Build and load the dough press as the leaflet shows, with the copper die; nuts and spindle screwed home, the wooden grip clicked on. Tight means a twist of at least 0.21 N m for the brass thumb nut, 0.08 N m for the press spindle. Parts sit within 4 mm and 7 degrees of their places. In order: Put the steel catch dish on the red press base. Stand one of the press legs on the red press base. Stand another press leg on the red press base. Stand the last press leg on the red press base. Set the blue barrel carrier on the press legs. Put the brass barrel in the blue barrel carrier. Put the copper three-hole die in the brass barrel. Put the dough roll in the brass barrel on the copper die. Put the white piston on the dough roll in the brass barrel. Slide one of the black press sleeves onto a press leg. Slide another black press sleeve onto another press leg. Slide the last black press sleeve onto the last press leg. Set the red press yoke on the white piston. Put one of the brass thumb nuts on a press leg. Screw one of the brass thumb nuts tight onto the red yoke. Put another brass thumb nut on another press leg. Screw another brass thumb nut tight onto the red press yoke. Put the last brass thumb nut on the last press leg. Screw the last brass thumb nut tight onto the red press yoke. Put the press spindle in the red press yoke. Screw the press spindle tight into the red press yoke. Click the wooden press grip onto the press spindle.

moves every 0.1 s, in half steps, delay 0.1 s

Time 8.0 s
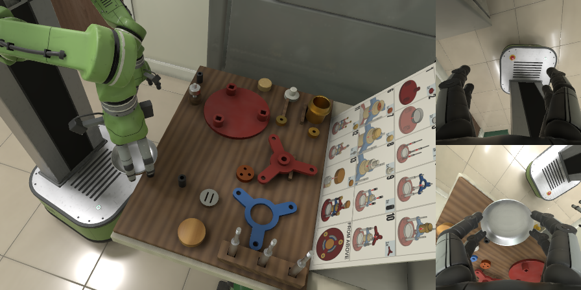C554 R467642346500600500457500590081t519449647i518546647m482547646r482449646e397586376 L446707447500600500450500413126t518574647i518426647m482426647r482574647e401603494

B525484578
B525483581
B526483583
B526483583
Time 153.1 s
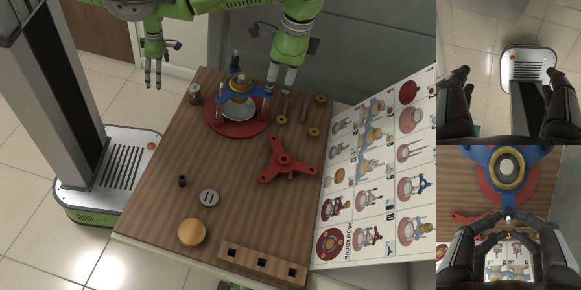C554 R543628388500600500530500595020t518482646i518518646m482510644r482490644e466576391 L457707480500600500489500401126t518574647i518426647m482426647r482574647e395605505

R468406467500504500500m500507502r500493502
R446414444500508500500t500499500
R427436423501512501500i500500501
R413468408500514503500
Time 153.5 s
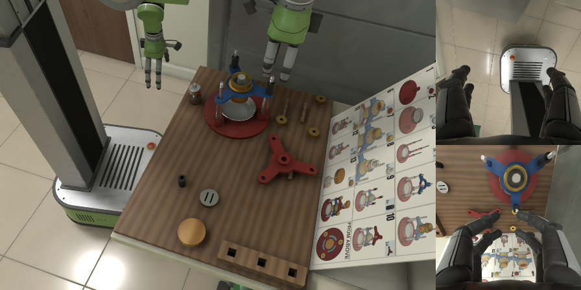C554 R537611382501600500532499595027t518479646i518522646m482521646r482479646e462570389 L457707480500600500489500401126t518574647i518426647m482426647r482574647e395605505

R409492404500514503500
R409518404500514503500m500501500
R412534407500514503500
R413552411499514504500
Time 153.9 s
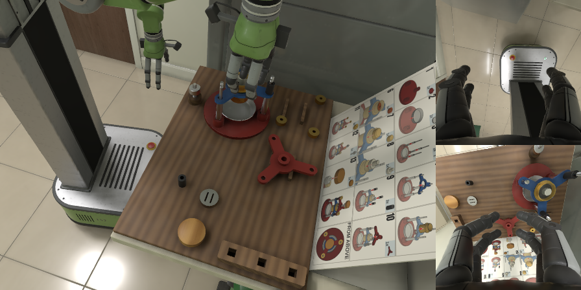C554 R519608363502600501541498591028t518478646i518522647m482521646r482479646e448570384 L457706480500600500489500401126t518574647i518426647m482426647r482574647e395605505

R418564415497512503500
R424582423499510501500
R434592433499510501500
R447604448499508501500e469548501 Le500498500
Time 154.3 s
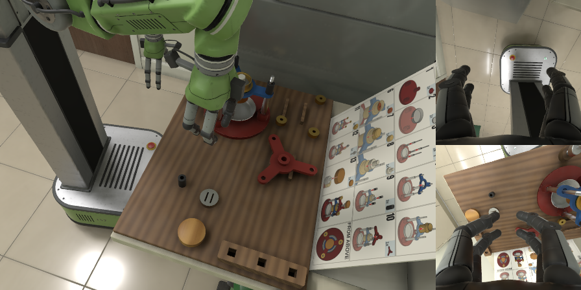C554 R502621346501600501549499587027t518478646i518522647m482522646r482479646e437579382 L457706480500600500489500401126t518574647i518426647m482426647r482574647e395605505

R462606462499506501500e476548502 Le500496500
R478588480
R491562492
R496532499
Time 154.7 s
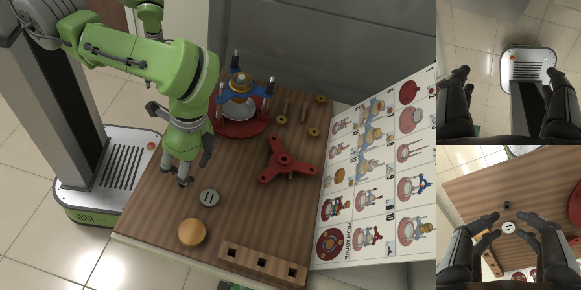C554 R494642337500600501553499585027t518478646i518522647m482522646r482479646e433588382 L457706480500600500489500401126t518574647i518426647m482426647r482574647e396605505

R497510500499502499500
hold
R499498501
R499502501
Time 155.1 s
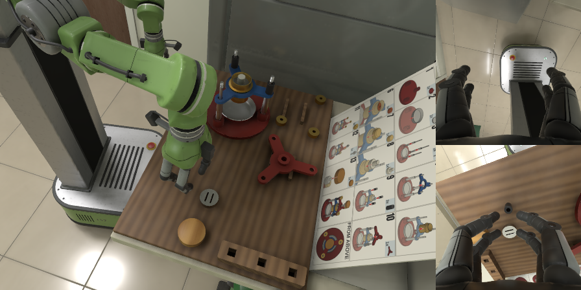C554 R494646337500600501554499584027t518478646i518522647m482522646r482479646e432590382 L457707480500600500489500401126t518574647i518426647m482426647r482574647e396605505

R499522501
R500542500
R500548500
R499538501
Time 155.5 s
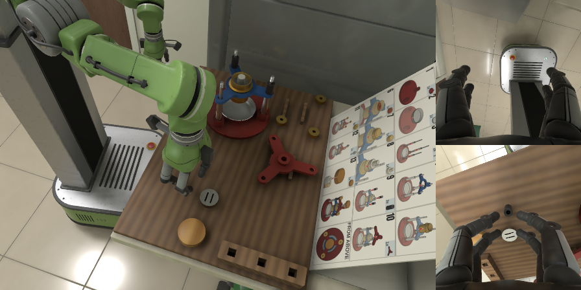C554 R494652337500600501553500585027t518478646i518522647m482522646r482479646e432592382 L457706480500600500489500401126t518574647i518426647m482426647r482574647e396605505

R499520501
R499506501
hold
hold
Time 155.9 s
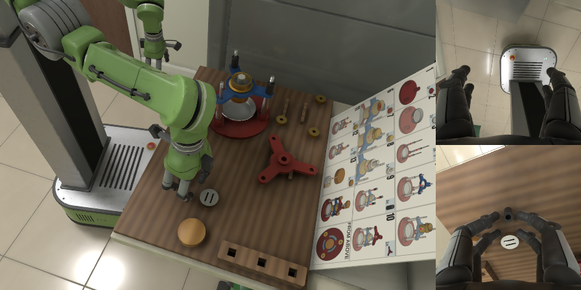C554 R494656337500600501554500584027t518478646i518522647m482522646r482479646e432593382 L457706480500600500489500401126t518574647i518426647m482426647r482574647e396605505

hold
Rt500502500i500496499m500498500r500502500
Rt500508500i500491499m500492500r500508500
Rt500507500i500495499m500494500r500506500
Rt500504499i500493498m500494498r500506498
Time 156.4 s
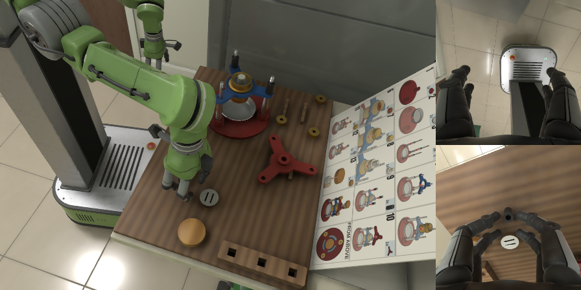C554 R494656337500600500554500584018t518483646i518517646m482518647r482482647e432593382 L457707480500600500489500401126t518574647i518426647m482426647r482574647e396605505

Rt500501500i500499500m500499500r500501500
Rt500499500i500501500m500496500r500504500
Ri500502501m500498501r500502501
Rm500496501r500504501
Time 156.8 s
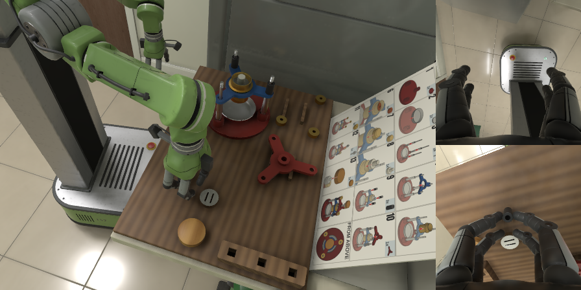C554 R494656337500600500554500584016t518484646i518515646m482515646r482485646e432593382 L457707480500600500489500401126t518574647i518426647m482426647r482574647e396605505

Rt500502499i500497499m500498499r500502499
Rt500508497i500489496m500490496r500510496
Rt500504500i500496500m500498500r500501500
Rt500501500i500499500m500499500r500501500
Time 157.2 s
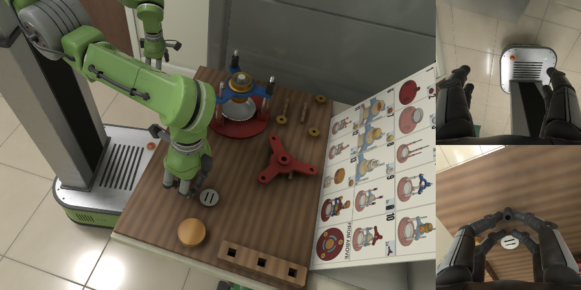C554 R494656337500600500554500584013t518485646i518514646m482508645r482492645e432593382 L457707480500600500489500401126t518574647i518426647m482426647r482574647e396605505

Rt500505498i500491497m500494498r500506498
Rt500510495i500483492m500486493r500515493
R499496501t500512494i500481491m500485492r500516492
R499478501t500513495i500481492m500485493r500515493
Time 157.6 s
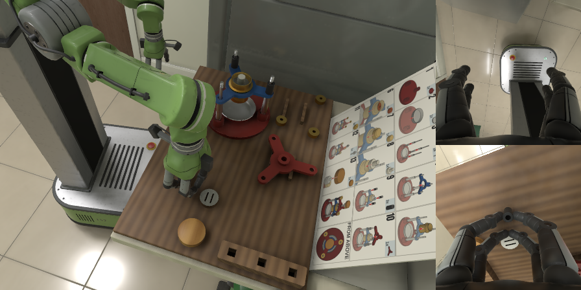C554 R494656337500600500554500584012t518486646i518514646m482506644r482494644e432593382 L457707480500600500489500401126t518574647i518426647m482426647r482574647e396605505

R500452503
R503420508
R506400520t500512495i500482492m500486493
R513390536
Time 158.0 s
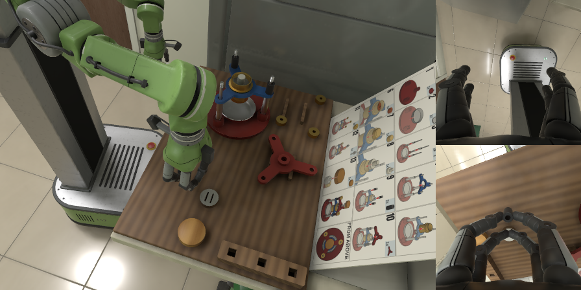C554 R494644338501600500554500584011t518486646i518513646m482506644r482495644e432589383 L457707480500600500489500401126t518574647i518426647m482426647r482574647e396605505

R522394553
R531406572
R537420586
R543438598
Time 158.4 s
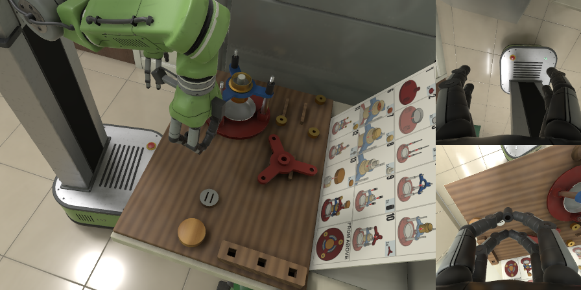C554 R499625347501600500554500584011t518486646i518513646m482506644r482495644e433583384 L457707480500600500489500401126t518574647i518426647m482426647r482574647e396605505

R546452603
R546468606
R543480600
R533492580
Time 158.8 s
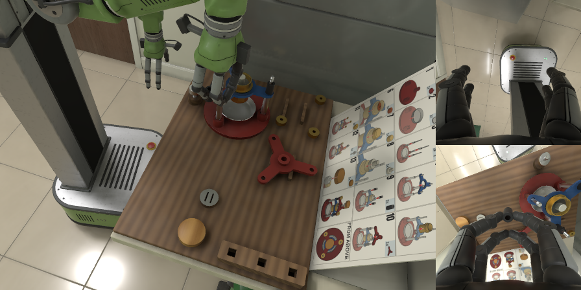C554 R508615368500600500554500584011t518486646i518513646m482506644r482495644e438577388 L457707480500600500489500401126t518574647i518426647m482426647r482574647e396605505

R520498554
R509500528
hold
hold
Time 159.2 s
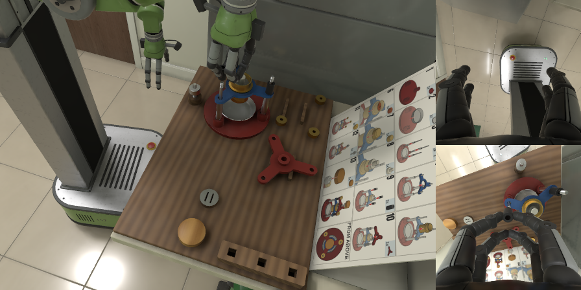C554 R514614380500600500554500584011t518486646i518513646m482506644r482495644e442577390 L457707480500600500489500401126t518574647i518426647m482426647r482574647e396605505

hold
R497510500e494502500
R497522500e493506502
R497526500e493508502
